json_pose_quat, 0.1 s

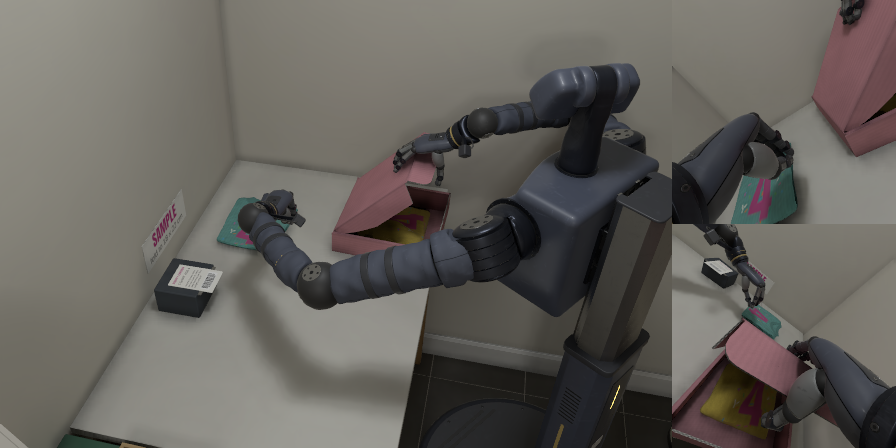R 497 -72 217, 17 10 -98, 83 51 20, 96, tips 15 -8 123, 21 103 125, 4 105 126, -12 107 122, -28 105 102. L 671 211 118, 15 -40 -90, -53 73 -42, 0, tips 15 -41 124, 21 -51 126, 4 -49 125, -12 -51 122, -28 -53 109. Base. Camera -475 1068 1264, 58 -51 -63, -66 -75 0
{"right": {"position": [0.497, -0.072, 0.217], "rotation": [0.052, 0.485, 0.869, 0.087], "gripper": 0.096, "thumb": [0.015, -0.008, 0.123], "index": [0.021, 0.103, 0.125], "middle": [0.004, 0.105, 0.126], "ring": [-0.012, 0.107, 0.122], "little": [-0.028, 0.105, 0.102]}, "left": {"position": [0.671, 0.211, 0.118], "rotation": [0.013, -0.290, 0.931, -0.221], "gripper": 0.000, "thumb": [0.015, -0.041, 0.124], "index": [0.021, -0.051, 0.126], "middle": [0.004, -0.049, 0.125], "ring": [-0.012, -0.051, 0.122], "little": [-0.028, -0.053, 0.109]}, "base": [0.000, 0.000, 0.000]}

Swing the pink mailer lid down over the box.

{"right": {"position": [0.498, -0.073, 0.208], "rotation": [0.052, 0.485, 0.869, 0.085], "gripper": 0.083, "thumb": [0.015, -0.008, 0.124], "index": [0.021, 0.092, 0.127], "middle": [0.004, 0.104, 0.126], "little": [-0.028, 0.104, 0.103]}, "left": {"position": [0.672, 0.211, 0.116], "rotation": [0.012, -0.290, 0.931, -0.221], "thumb": [0.015, -0.044, 0.123], "index": [0.020, -0.048, 0.125], "little": [-0.028, -0.054, 0.109]}}
